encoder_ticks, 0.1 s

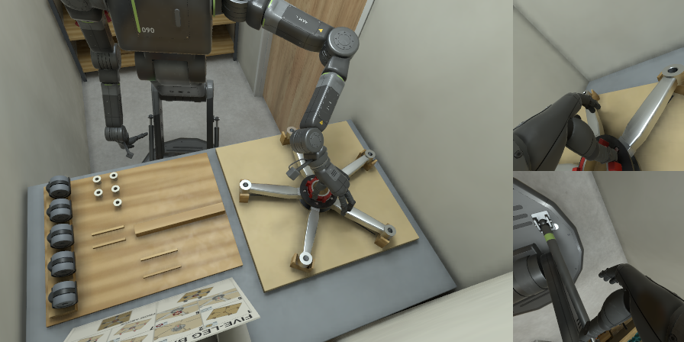R joints -21 5 -3 57 6 -66 60, -42 -211 488, -65 53 -54, 3 -69 -72, 96, tips 15 -12 123, 21 106 124, 4 106 125, -12 107 122, -28 104 102. L joints 72 67 -92 91 30 -68 97, 518 508 926, 13 16 -98, -62 -76 -20, 82, tips 18 1 125, 24 -96 126, 7 -96 125, -10 -40 66, -21 -39 59. Torso joints 364. Base. Camera 950 166 1776, -53 12 -84, 6 99 11
1809,2101,2014,2696,2120,1303,2734,96,15,-12,123,21,106,124,4,106,125,-12,107,122,-28,104,102,2863,2806,1000,3089,2384,1274,3146,82,18,1,125,24,-96,126,7,-96,125,-10,-40,66,-21,-39,59,364,0,0,2048

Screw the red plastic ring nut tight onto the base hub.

1808,2100,2014,2696,2119,1302,2734,96,15,-12,123,21,106,124,4,106,125,-13,107,122,-28,104,102,2857,2836,991,3170,2366,1236,3186,88,17,7,124,24,-96,126,7,-96,125,-10,-40,66,-21,-39,59,364,0,0,2048
